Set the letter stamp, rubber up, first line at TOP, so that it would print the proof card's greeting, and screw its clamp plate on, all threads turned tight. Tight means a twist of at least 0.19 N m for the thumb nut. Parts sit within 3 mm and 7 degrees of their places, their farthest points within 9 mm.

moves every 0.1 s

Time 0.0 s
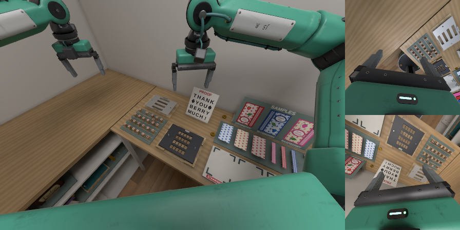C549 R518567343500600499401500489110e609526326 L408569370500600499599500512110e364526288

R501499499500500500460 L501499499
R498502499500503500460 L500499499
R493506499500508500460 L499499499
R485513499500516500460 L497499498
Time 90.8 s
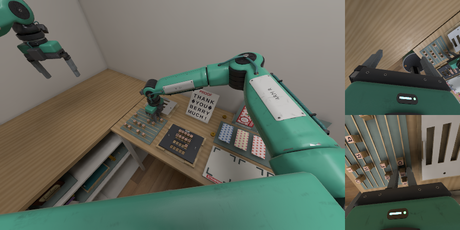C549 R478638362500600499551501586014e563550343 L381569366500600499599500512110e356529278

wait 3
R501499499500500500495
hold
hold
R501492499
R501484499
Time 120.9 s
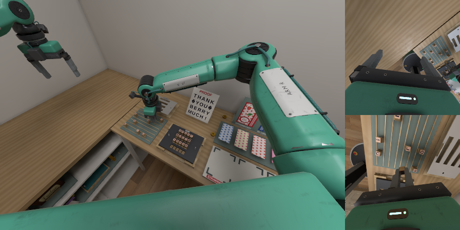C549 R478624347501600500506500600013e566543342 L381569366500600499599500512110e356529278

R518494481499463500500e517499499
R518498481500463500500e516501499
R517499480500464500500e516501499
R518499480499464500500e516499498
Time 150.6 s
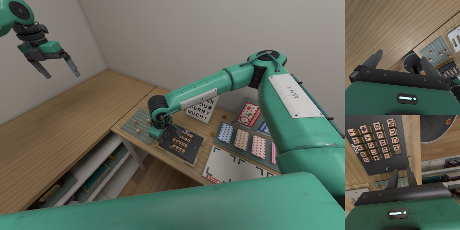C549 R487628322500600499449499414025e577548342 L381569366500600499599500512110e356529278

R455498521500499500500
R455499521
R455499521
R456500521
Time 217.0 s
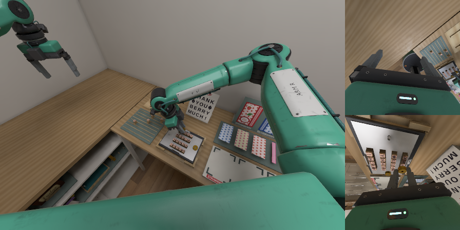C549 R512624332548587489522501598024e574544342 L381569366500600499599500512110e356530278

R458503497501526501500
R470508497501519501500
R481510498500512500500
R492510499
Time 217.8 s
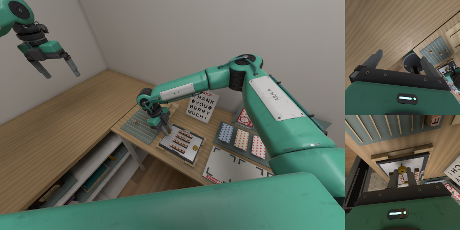C549 R497630331542588476551500586024e563551343 L382569366500600499599500512110e356530278

hold
hold
hold
R502499499
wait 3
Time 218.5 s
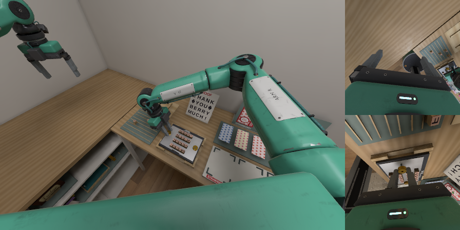C549 R497630331542588476551500586024e563551343 L381569366500600499599500512110e356530278

R502502499
R502504499
R502503499
R501502499
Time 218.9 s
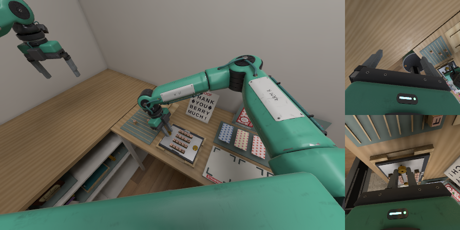C549 R498631331542588476551500586024e563552343 L381569366500600499599500512110e356530278

hold
R501500498
R501501498
R501501499
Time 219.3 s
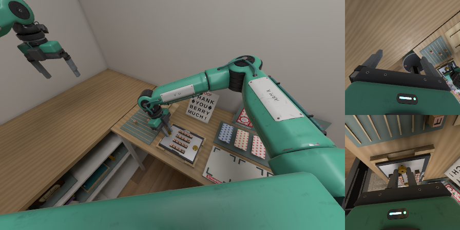C549 R497632331542588476551500586024e563552343 L381569366500600499599500512110e356530278

hold
hold
hold
R502502499
R502503499
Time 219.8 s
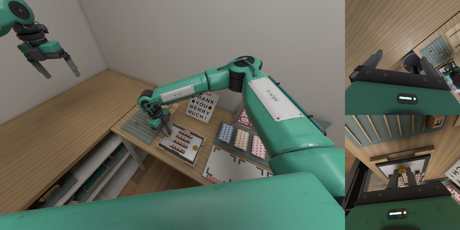C549 R497632331541588476551500586024e563553343 L382569366500600499599500512110e356530278

hold
hold
R502500500501478502511
R502500500502456505500
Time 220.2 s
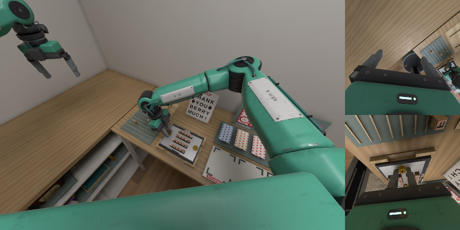C549 R498633331543588481540500592028e562553343 L382569366500600499599500512110e356530278

R501500500501447507500
R500499501500447507500e502487499
R501500501498448507500
R501500500497448507500
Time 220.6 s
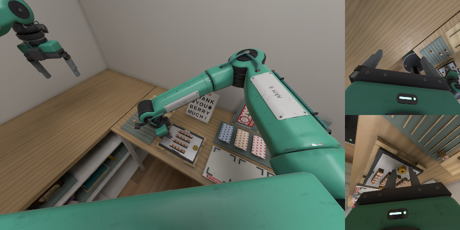C549 R497633332537592511471500596035e563547343 L382569366500600499599500512110e356530278

R500500500496447506500
R500499500494447505500e524491497
R500500499493448503500
R499500499493448502500
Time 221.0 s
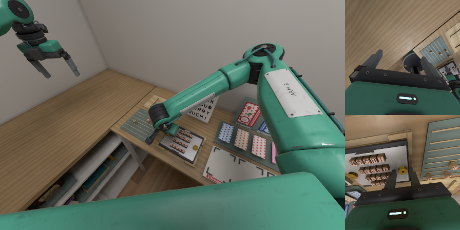C549 R497633332510597524407500538035e574543342 L381569366500600499599500512110e356530278

R500500499492447501500
R501500499492447500500e521494495
R501500498493447498500
R500499498494447496500
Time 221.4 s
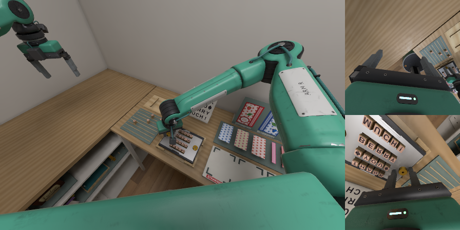C549 R496634332494599514408500460035e583541340 L381569366500600499599500512110e356530278

R500499498494447495500
R501500499494447494500
R501500499496447493500
R501500498498451493500
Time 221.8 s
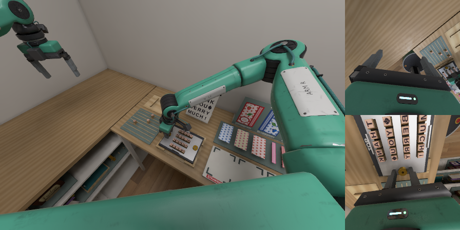C549 R496634331496600501464500407035e583540340 L381569366500600499599500512110e356530278

R502499498499469496500e491497501
hold
hold
R501500499500500500500
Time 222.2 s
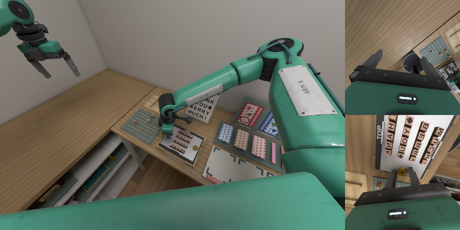C549 R497634331500600500491500400035e581539340 L381569366500600499599500512110e356530278

hold
hold
R501499499500523500481
R501499500500546500500
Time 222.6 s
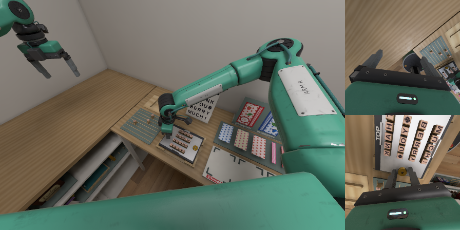C549 R497634331500600500487500401034e581540340 L381569366500600499599500512110e356530278

R501499500500555500500
R501500500501555500500e498499500
R500500500501555501500
R500500500500555501500
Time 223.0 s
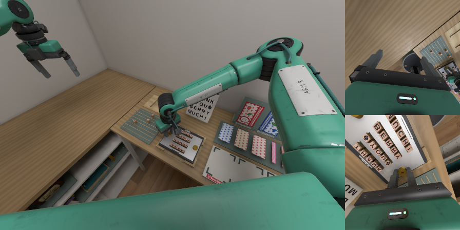C549 R496633331500600500413500450023e581539340 L381569366500600499599500512110e356530278

R501500500500555501490e499500500
R501501500500555501500
R501501500500555500500
R501501500501555501500
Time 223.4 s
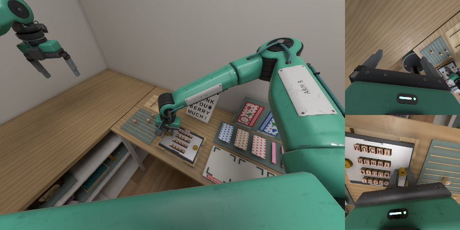C549 R496633331500600499405501530023e581539340 L381569366500600499599500512110e356530278

R501501500501555501500e499500500
R501501500500555501500
R501501500500555501500
R501501500501555500500
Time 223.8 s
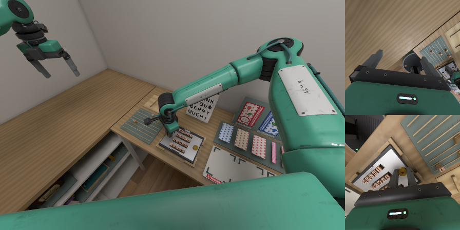C549 R496633331500600499457501590023e581539340 L381569366500600499599500512110e356530278

R501501500501555500500e498500501
R501501500501555501500
R501501500501555501500
R501501500500556500500e498499500
